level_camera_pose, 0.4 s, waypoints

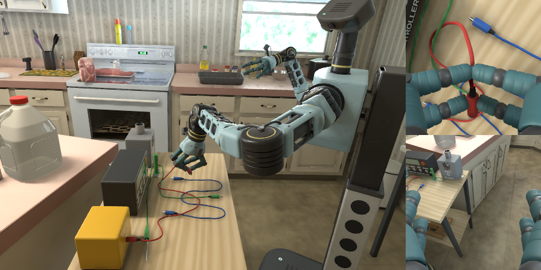R 246 224 1369, -88 36 -32, -33 4 94, 112, tips 19 -66 131, 19 66 131, -19 66 131, -19 -66 131. L -45 489 837, -27 96 8, 85 19 49, 0, tips 19 5 109, 19 -7 109, -19 -11 107, -19 10 108. Base. Camera 567, 1 39 92, 100 -4 0
R561556592412536468467504594112t500500500i500500500m500500500r500500500 L489622459473596508585519549000t500500500i500500500m500500500r500500500 B500500500

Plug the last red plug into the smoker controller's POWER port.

L486622458473596508595528488000t500490492i500516487m500513489r500487489
